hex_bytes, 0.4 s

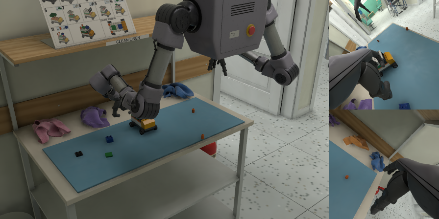R 279 696 1867, 0 100 0, -60 0 80, 96, tips 15 -12 123, 26 105 124, 5 106 125, -16 106 122, -40 102 103. L -206 799 1552, 1 100 1, -79 1 -61, 26, tips 16 -18 109, 23 -74 110, 5 -44 74, -11 -40 66, -27 -38 59. Base. Camera 935, -1 44 90, 100 1 0

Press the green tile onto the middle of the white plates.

8008008008008008000008008008008008008008008008008008008008008008009B3BD0931828808983B81800800800800800800800800800800800800800800800800800800
